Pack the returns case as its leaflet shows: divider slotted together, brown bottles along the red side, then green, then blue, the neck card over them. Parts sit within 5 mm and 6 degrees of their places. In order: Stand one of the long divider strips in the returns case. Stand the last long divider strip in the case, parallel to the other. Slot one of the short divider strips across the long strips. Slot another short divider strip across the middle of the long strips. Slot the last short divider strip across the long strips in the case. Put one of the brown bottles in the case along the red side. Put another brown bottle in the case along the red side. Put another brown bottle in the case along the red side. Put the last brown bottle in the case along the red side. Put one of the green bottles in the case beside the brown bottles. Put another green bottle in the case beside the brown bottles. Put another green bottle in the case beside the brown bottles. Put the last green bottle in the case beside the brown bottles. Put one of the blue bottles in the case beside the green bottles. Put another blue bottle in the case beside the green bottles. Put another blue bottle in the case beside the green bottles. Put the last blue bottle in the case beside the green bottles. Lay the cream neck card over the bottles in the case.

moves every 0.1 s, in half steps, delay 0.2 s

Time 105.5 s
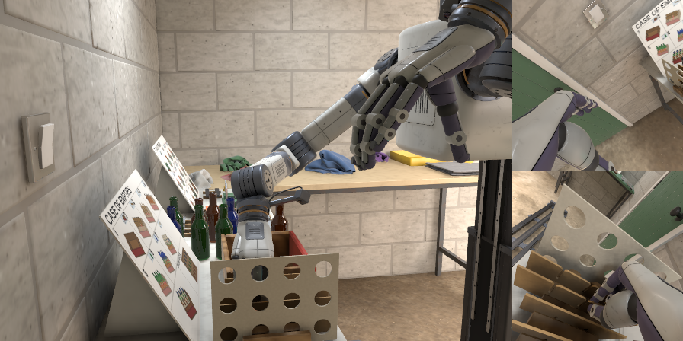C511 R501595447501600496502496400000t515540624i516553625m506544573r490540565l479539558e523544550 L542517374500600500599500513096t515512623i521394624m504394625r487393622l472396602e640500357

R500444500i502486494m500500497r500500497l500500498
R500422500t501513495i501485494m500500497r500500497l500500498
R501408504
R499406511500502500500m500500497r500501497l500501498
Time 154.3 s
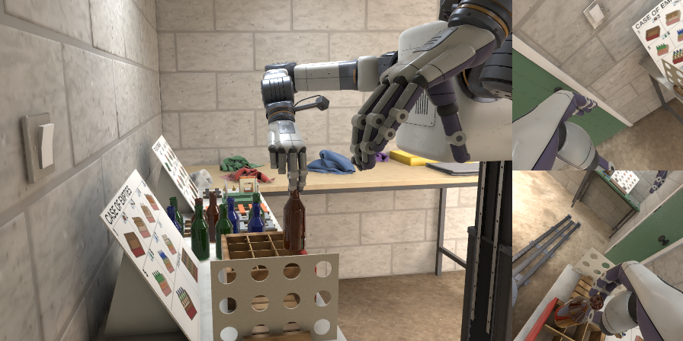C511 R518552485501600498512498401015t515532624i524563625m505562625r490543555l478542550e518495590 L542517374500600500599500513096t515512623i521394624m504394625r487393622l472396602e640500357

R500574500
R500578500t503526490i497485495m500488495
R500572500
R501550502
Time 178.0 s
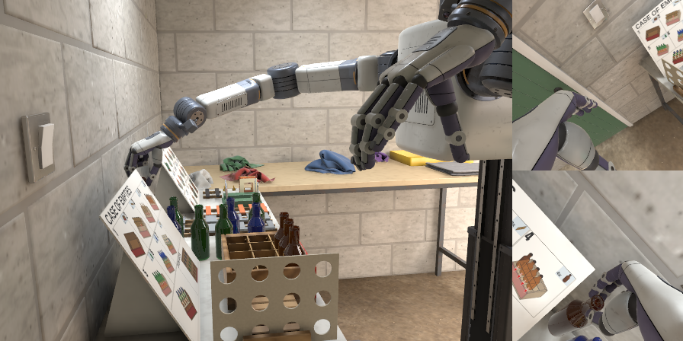C511 R422552540481598497409481462015t515531625i523561625m505561625r490541558l479541553e521491596 L542517374500600500599500513096t515512623i521394624m504394625r487393622l472396602e640500357

R572430504499476498500e548470554
R602468503500464500500e558490563
R619496502500458500500e571508569
R624512495499458498500e570514562
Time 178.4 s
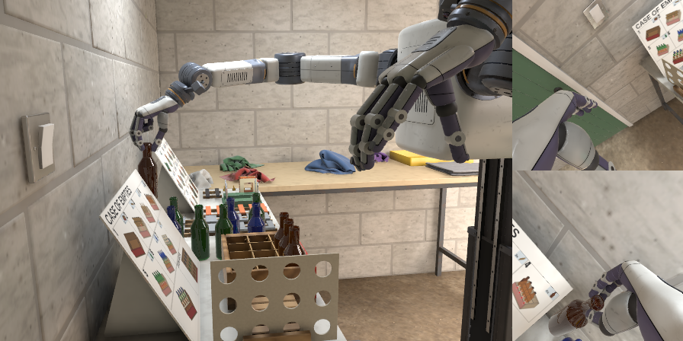C511 R433533540482598495414481453015t515531625i523561625m505561625r490542556l478542552e530485606 L542518374500600500599500513096t515512623i521394624m504394625r487393622l472396602e640500357

R625522490499458498500e569516555
R626520481499458498500e565514546
R625518477499458498500e557512536
R624518475500458497500
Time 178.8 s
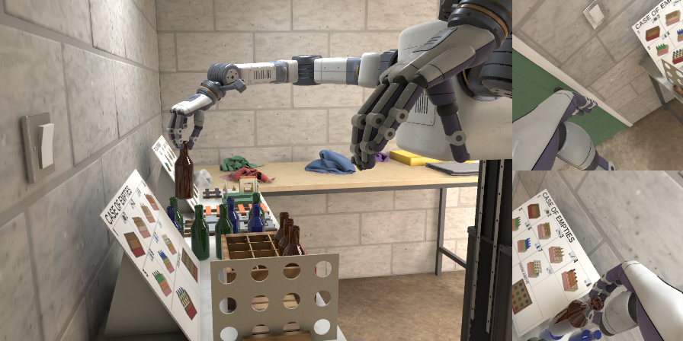C511 R458535539483598490431481430015t515531625i523561625m505561625r490542556l478542552e544488617 L542517374500600500599500513096t515512623i521394624m504394625r487393622l472396602e640500357

R625518474500456497500
R624520472499456498500
R622520474499458498500
R622522474499458498500
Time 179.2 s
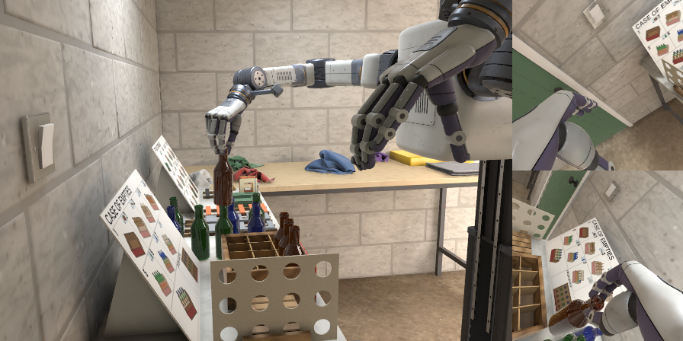C511 R484539533487598486455482413015t515531625i523561625m505561625r490542556l478542552e555490623 L542517374500600500599500513096t515512623i521394624m504394625r487393622l472396602e640500357

R618522475499458498500
R593528479499466498500
R556536486502482499500
R522534495500494497500
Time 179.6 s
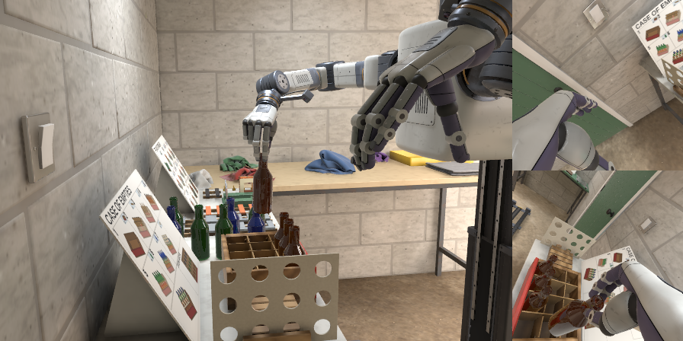C511 R508543528492598482482481403015t515531625i523561625m505561625r490542556l478542552e562492626 L542517374500600500599500513096t515512623i521394624m504394625r487393622l472396602e640500357

R506518498499498498500
Rt501526490m501488494r500501500l500500499
hold
hold
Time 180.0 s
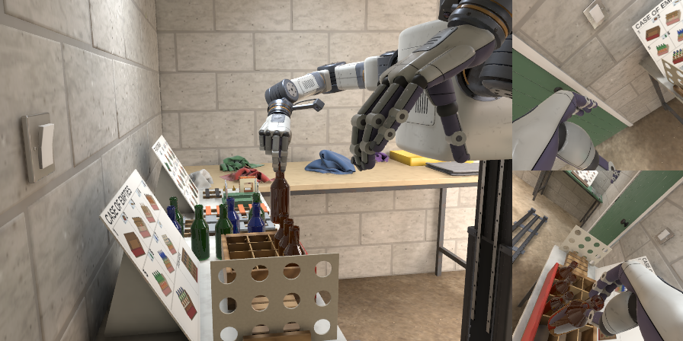C511 R513548527493598482487481403015t515531625i523561625m505561625r490542556l478542552e562493626 L542518374500600500599500513096t515512623i521394624m504394625r487393622l472396602e640500357

R499516498505500496500
R499534498506500495500
R499548498506500495500e477500493
R500552500
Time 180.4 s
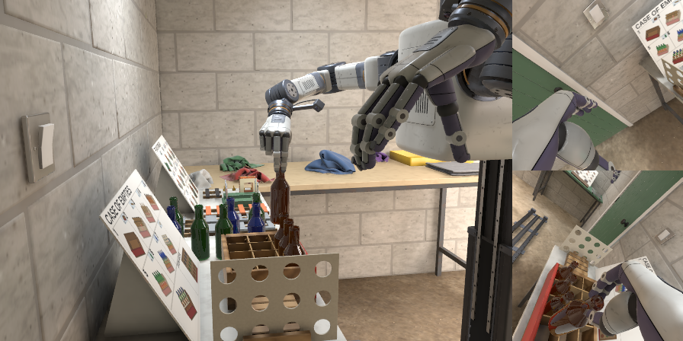C511 R513550527495599484487483402015t514531624i523561625m507561625r490543556l478542551e560493625 L542517374500600500599500513096t515512623i521394624m504394625r487393622l472396602e640500357

R500562500501500502500
R502574499
R500578500
R498572501
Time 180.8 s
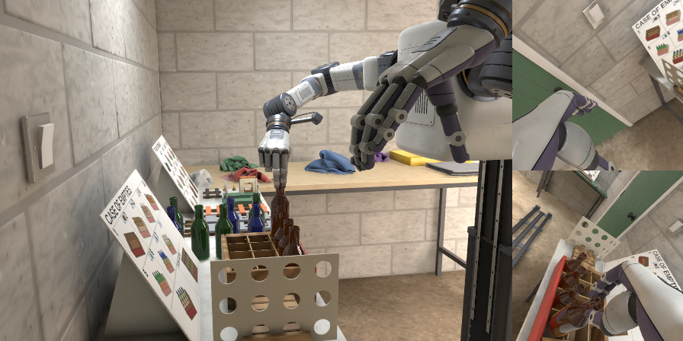C511 R513562527496599486487485402015t514531624i523561625m507561625r490543556l478542551e557495624 L542517374500600500599500513096t515512623i521394624m504394625r487393622l472396602e640500357

R498552501
R500528500t503520493i498490496m499490496
R502510499t501507498i499496499m500496499
Rt500499500i500501500m500501500
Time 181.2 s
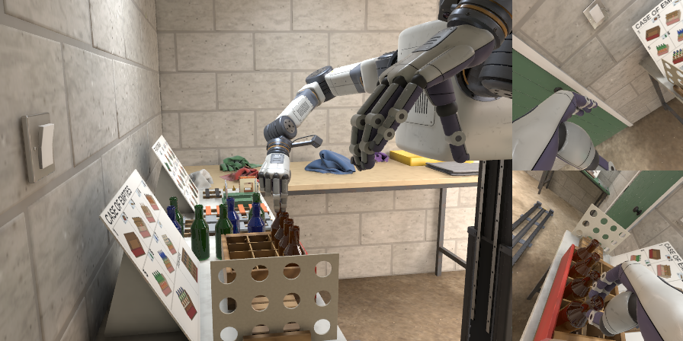C511 R513575527496599486487485402015t513531624i523561625m507561625r490543556l478542551e554499622 L542517374500600500599500513096t515512623i521394624m504394625r487393622l472396602e640500357

R500502500t500497500i500504500m500504500
Rt500496500i500505500m500505500
Rt501494500i500508500m500508500r500498503l501499504
Rt501496500i500506500m500505500r500497504l500499503
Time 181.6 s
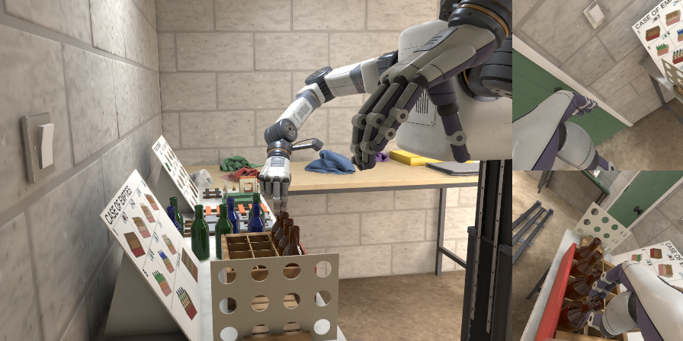C511 R513576527495599486487485402021t513528625i523563625m507564625r490543556l478542551e553499622 L542517374500600500599500513096t515512623i521394624m504394625r487393622l472396602e640500357

Rt501499500i500503500m499503500r500498506l501498506
R500498500m499500500l500499503
R497484503l500500503
R489468506r500500502l500500502
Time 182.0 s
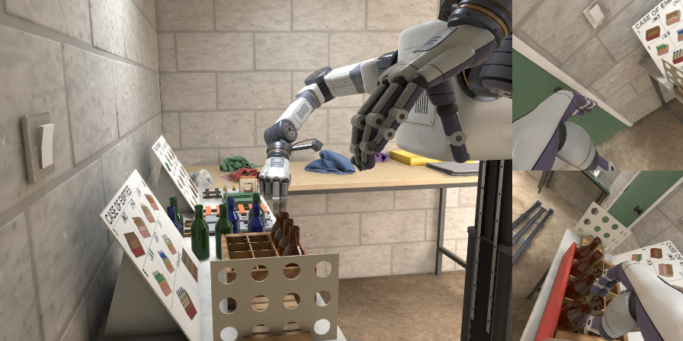C511 R513576527495599486487485402031t514524625i523570625m507570626r490540561l478540556e553499622 L542517374500600500599500513096t515512623i521394624m504394625r487393622l472396602e640500357

R459466520504500499500r500500502
R425474534507500497500r500500502
R398486546509500495500r500500502l501500501e466494483
R388494552510500497500e456494477
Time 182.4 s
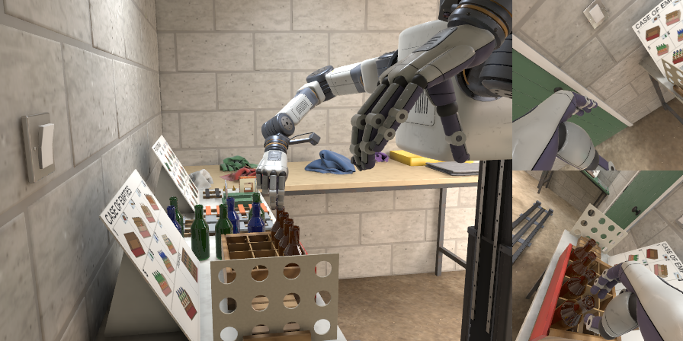C511 R508571529496599488487487402031t514524625i523570625m506570626r490540564l478539558e553497622 L542517374500600500599500513096t515512623i521394624m504394625r487393622l472396602e640500357

R389500550510500497500l501500501
R395500548510500497500
R419500537509500498500
R444500527507500499500
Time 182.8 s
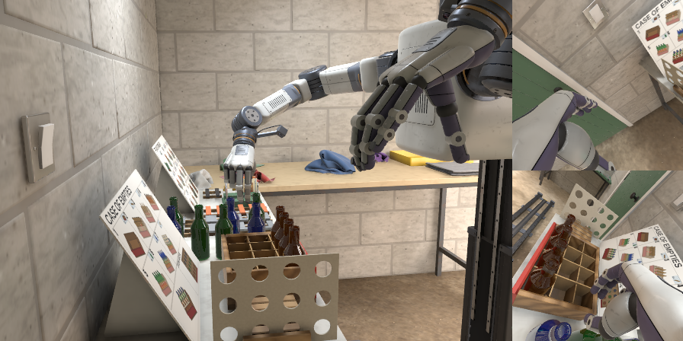C511 R486570540499600494486494401031t514524625i523570625m506570626r490540566l479539559e544497617 L542518374500600500599500513096t515512623i521394624m504394625r487393622l472396602e640500357

R473500514
hold
hold
hold
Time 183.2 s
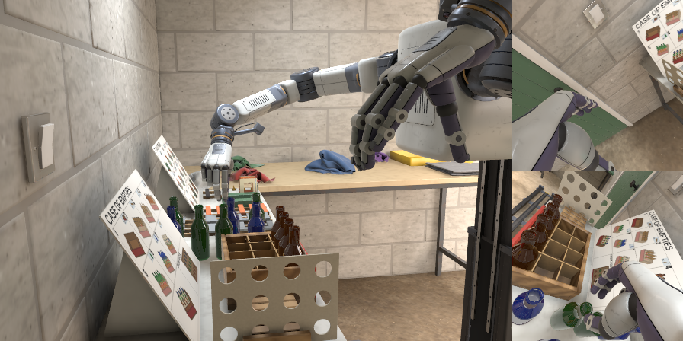C511 R476570545500600498486498401031t514524625i523570625m506570626r490540566l479539559e540498614 L542517374500600500599500513096t515512623i521394624m504394625r487393622l472396602e640500357

R500500500
R498504501
R498514501
R498526501
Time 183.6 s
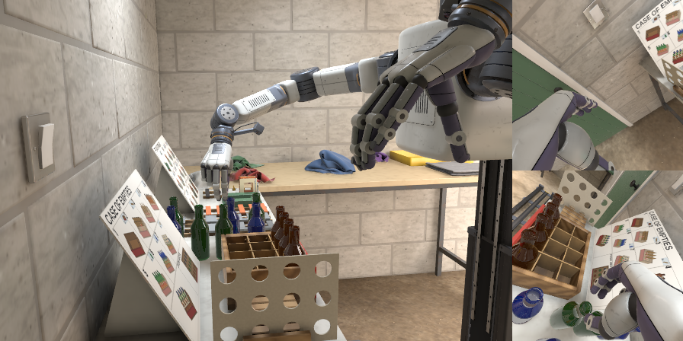C511 R475570545499600498486498401031t514524625i523570625m506570626r490540566l479539559e540498614 L542517374500600500599500513096t515512623i521394624m504394625r487393622l472396602e640500357

R500534500
R499534498t501506500i500495500m500494500
R500530500e492506493
R500522500t500506500i500495500m500494500
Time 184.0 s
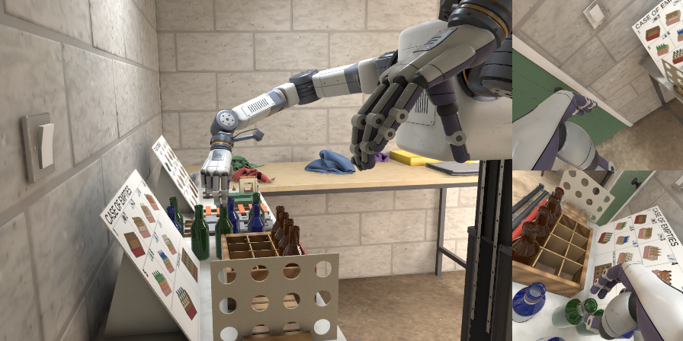C511 R475576545500600498486498401028t515525625i523568625m506568626r490540566l479539559e539500613 L542517374500600500599500513096t515512623i521394624m504394625r487393622l472396602e640500357

R500512500500500500500t500505500i500495500m500494500
R500506500t500500499i500495500m500494500
Ri500494500m500500499
Rt501511497i500497499m500496498r500500499
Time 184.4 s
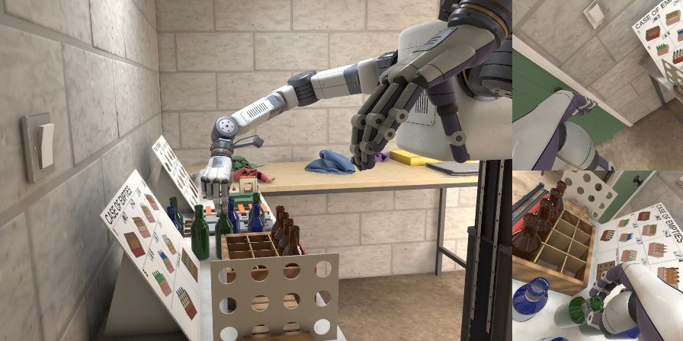C511 R475579545500600498486498401018t515529625i524562626m506562626r490540566l479539559e538501612 L542517374500600500599500513096t515512623i521394624m504394625r487393622l472396602e640500357

Rt502522494i499494497m500493496r500500497l500500497
Rt502523493i499493496m500491496
Rt501519494r500500497
R500500500i498491497r500500497l501501498
